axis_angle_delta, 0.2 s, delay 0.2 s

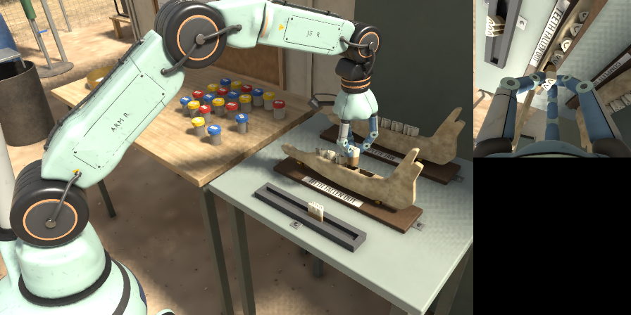R 581 -178 137, 2 -5 -100, 99 10 1, 13, tips 0 -21 147, 8 7 147, -10 6 147. Base. Camera -70 -625 647, 47 68 -56, 78 -62 -10

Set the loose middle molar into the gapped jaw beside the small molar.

position: -0.2 0.0 -1.1; rotation: 0.16 -0.51 0.85 3.0; gripper: 0.0; thumb: 0.0 1.0 -0.4; index: -0.3 -0.7 -0.2; middle: 0.1 -0.5 -0.2
base: 0.0 0.0 0.0
